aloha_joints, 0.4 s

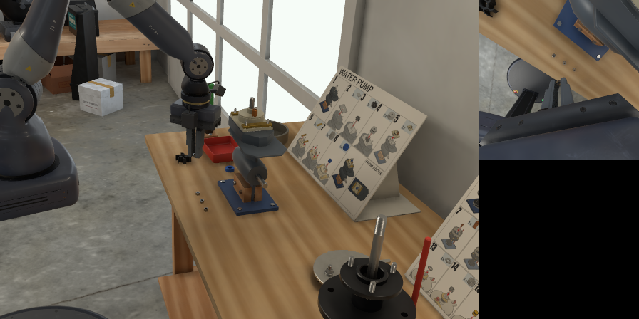R joints 20 34 100 0 47 -59, 435 -133 139, -1 0 -100, 63 -78 -1, 9. Torso joints 501. Base. Camera -101 -1210 700, 47 77 -43, 86 -51 4
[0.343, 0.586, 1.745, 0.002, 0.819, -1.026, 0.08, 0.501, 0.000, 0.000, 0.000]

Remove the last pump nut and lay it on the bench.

[0.353, 0.795, 1.806, -0.003, 0.548, -0.262, 0.00, 0.501, 0.000, 0.000, 0.000]
